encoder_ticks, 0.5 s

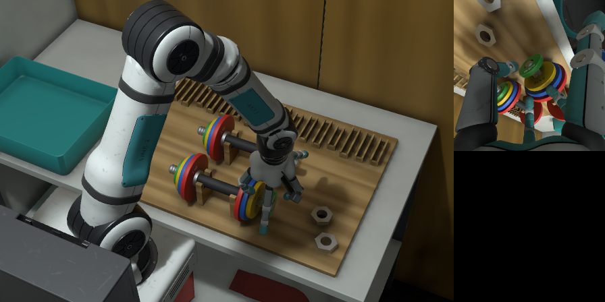R joints 25 19 131 25 26 -137, 455 -132 145, 17 12 -98, 0 99 13, 68, tips 0 -43 147, 109 -35 133, 24 34 146, -24 33 147, -112 -37 130. Torso joints 737. Base. Camera -482 -537 1354, 60 33 -73, 45 -89 -3
2332,2268,3539,2335,2341,494,68,0,-43,147,109,-35,133,24,34,146,-24,33,147,-112,-37,130,737,0,0,2048

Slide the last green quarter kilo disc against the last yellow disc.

2325,2247,3541,2336,2366,508,93,0,-55,147,113,-37,128,32,44,146,-32,44,147,-114,-37,128,737,0,0,2048
